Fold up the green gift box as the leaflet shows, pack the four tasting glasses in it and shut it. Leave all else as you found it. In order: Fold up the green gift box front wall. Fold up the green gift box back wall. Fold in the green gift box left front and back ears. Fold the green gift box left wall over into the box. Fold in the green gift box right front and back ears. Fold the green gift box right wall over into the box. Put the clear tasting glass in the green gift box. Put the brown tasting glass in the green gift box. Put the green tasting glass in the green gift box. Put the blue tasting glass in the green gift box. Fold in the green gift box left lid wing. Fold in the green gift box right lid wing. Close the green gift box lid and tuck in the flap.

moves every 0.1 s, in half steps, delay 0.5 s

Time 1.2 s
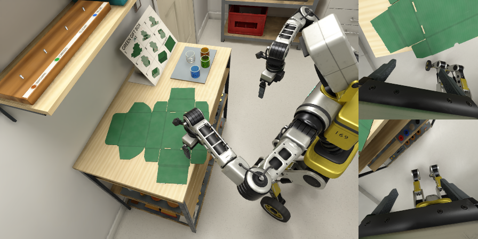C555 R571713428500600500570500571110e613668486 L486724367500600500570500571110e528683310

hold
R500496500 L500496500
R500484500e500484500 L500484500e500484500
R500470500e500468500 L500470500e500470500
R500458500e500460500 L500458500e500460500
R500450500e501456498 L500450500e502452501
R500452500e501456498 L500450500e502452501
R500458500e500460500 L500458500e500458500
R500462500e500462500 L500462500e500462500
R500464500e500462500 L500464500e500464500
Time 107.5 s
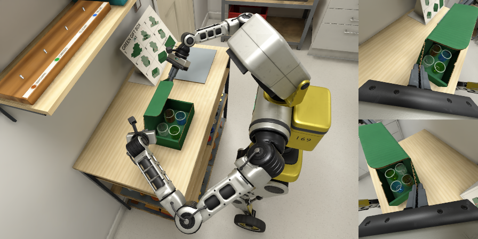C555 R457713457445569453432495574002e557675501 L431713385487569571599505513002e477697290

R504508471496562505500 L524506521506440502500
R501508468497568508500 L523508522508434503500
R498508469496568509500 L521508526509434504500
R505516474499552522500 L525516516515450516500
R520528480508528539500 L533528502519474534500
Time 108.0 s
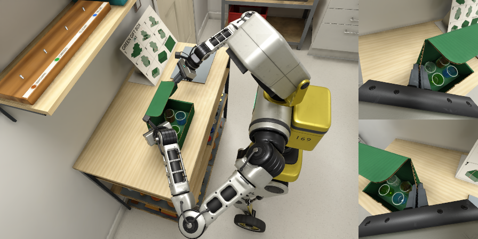C555 R461714451427567485477496597002e559676502 L437714387453566558580504560002e479700289

R532538484516510549500e499558482 L538538493521492546500e539542472
R532544487519502552500e508560483 L536544489520498550500e541536458
R528548489520502553500e508564476 L530548490519500552500e544536465
R526550489522502551514e504564471 L526552489519500552500e542534477
R519538492515500536500e501546476 L519540494514500538500
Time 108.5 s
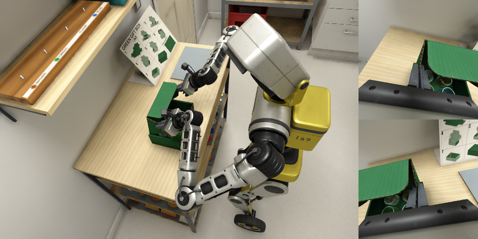C555 R462715443424559526532499595002e537686491 L443715392425559529537501593002e476712311

R508516496506500515500 L510518497
R501502498 L503504500500500500500
hold
R514500495e513512500
R536500485e531532498
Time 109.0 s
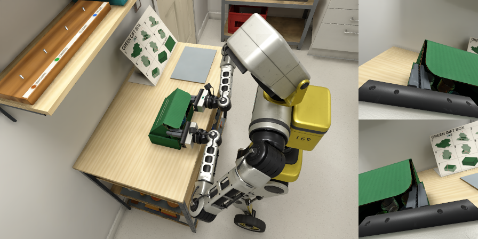C555 R471727439408506538538504592007e538704485 L453727390405505531531496595002e488723303

R550504500502494491500e557518520
R550506530505484476503e578472556
R525500564509476464500e589416582
R488492589509470454500e600372583
R470482587509472452507e596370562
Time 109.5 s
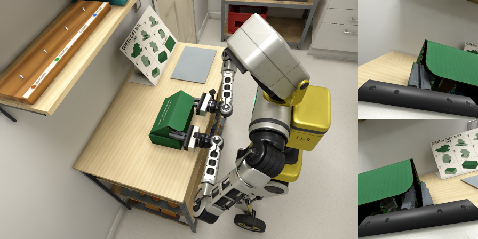C555 R473730438408498538538504592016e539707484 L454729389405497531531496595002e489724303

R474470565508476456500
R477462548509480462500
R477462538508480463513
R480464520506474465500
R485464506506470469500
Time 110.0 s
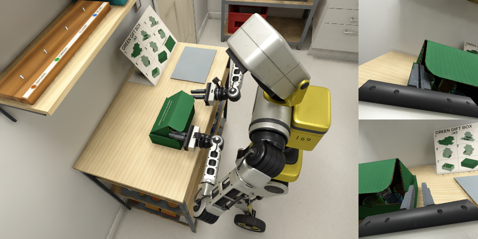C555 R481730446405517525525492597019e560693499 L454729390405498531531496595002e489724303

R490466497506466469516
R494470478504458471500
R497470460503452472514
R498472449502448471500
R498472439500442470509
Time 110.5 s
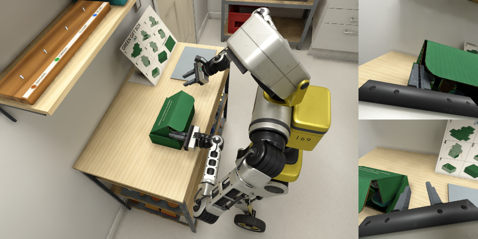C555 R474721462414551508497480598039e574673503 L454729390405498531531496595002e489724303

R497484428494436471500
R492498417489434472506
R485512406488438473500
R480520397488442476500
R477524400490458483500
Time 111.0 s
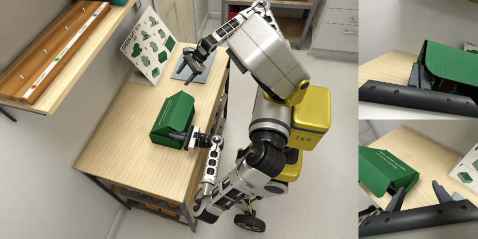C555 R472711455437574478450483585069e569663503 L454729390405498531531496595002e489724303

R476524412495482494500
R482518444
R491508478
hold
R500500500500500500500
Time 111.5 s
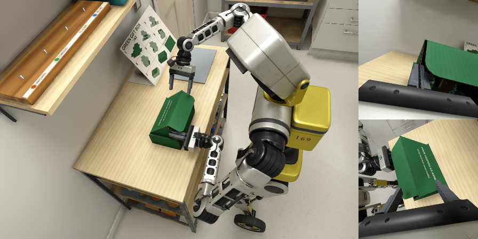C555 R469710434476582448412504547084e542661495 L454729389405498531531496595002e489724303

hold
hold
R502510504
R506522505 L497502500500500500514
R506522505
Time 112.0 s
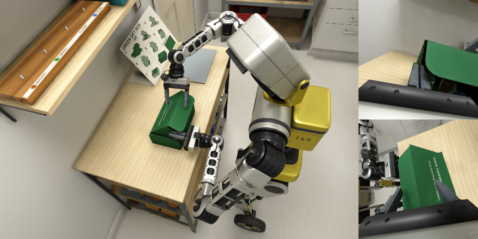C555 R465714418488581443407511534084e532664489 L454729389405498531531496595002e489724303

hold
hold
hold
hold
hold
L516498495
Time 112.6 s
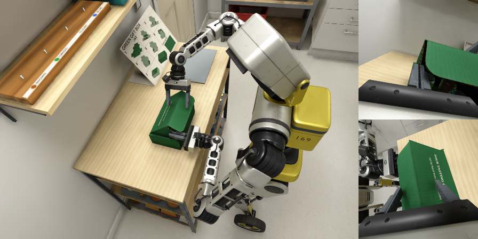C555 R466718419488581443407511534084e532665490 L454729389405498531531496595002e489724302

L540500487
L538502469492506494500
L520504447482514487503
L480502440471522478500e484418401
L435496444462528471506e472376394
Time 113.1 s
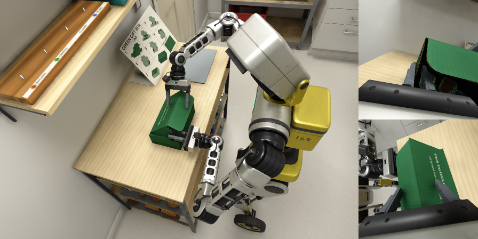C555 R466718419488581443407511534084e532665490 L454730390405498531531496595016e489724303

L421480456460528470500
L437466470464524471500
L448460479466522475512
L448466489467526478500
L443472500466532479500
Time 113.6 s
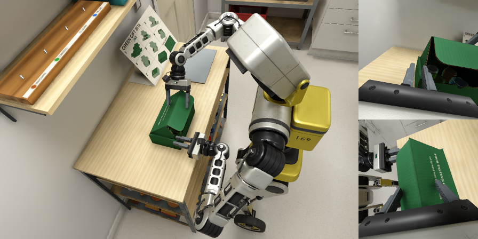C555 R466718419488581443407510534084e532665490 L458730379409512540541505591019e490716288

L438480516466540485515
L437498538470550493500
L439512554475556496516e453460550
L442516554478556499500e451458558
Re497494498 L446512549480552500511
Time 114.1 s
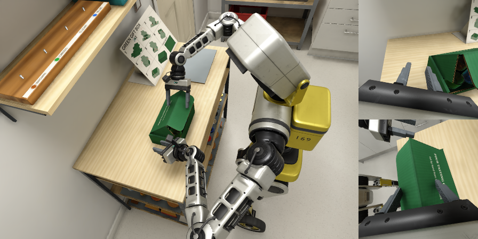C555 R466718419488581443407510534085e532665490 L442723371426546549562520576037e486687273

L456520565482550501500
L464530588485550504506
L478540606488546503500
L492542614490540503504
L505542616492534504500
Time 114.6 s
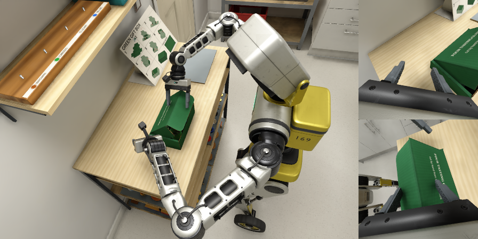C555 R466718419488581443407510534084e532666490 L423721382458568561591530529068e475675283

L511542616494530505500
L524536598496520502500
L538526576497508500500
L529514544499502502500
L512506517
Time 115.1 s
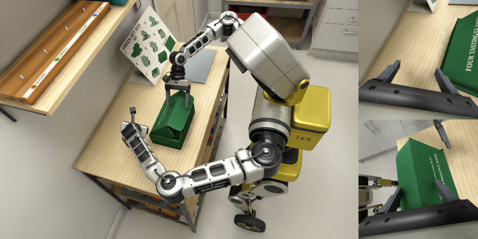C555 R466718419488581443407510534085e532665490 L414729406485575564593533483089e464679313

hold
hold
R501502498 L514502495500502500500e496492485
R500504497502500504488 L524500491
R494512501509502524500 L519500492
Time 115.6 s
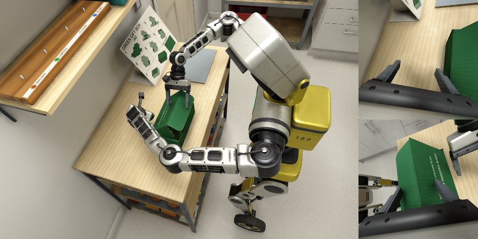C555 R466718419488581443407510534085e532665490 L420736430493577563588534468089e465685337

R490522503518502546490 L510500497
R492526504520500553500e528486516
R496526502520500550496e522486511 L503500500
R500524500518500543500
R504524498514500538500
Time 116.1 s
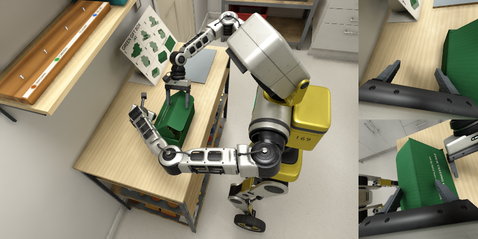C555 R466718419487581444407509534073e533665490 L423737429494577563588534467089e465684334

R506524499512500531497
R507524498509500524500
R508524496507500518504
R510522497503500510517
R516518495496500489500
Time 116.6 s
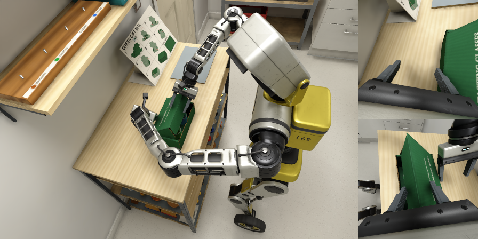C555 R465724419451576457413462532059e539663494 L424737429493577564588535467089e465683333

R520516493490500467497
R522518494486500455500
R516514495485500456500
R510506497490500473500e486474489
R504502498e494488495
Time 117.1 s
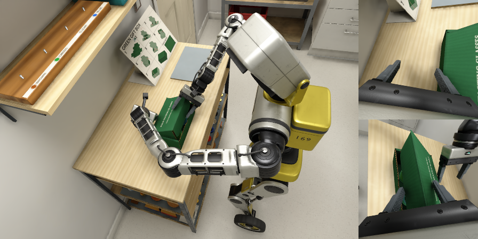C555 R467730418435566462424442529075e542673496 L424737429494577563588534467089e464683333

Re497496498
hold
L500500500
hold
hold
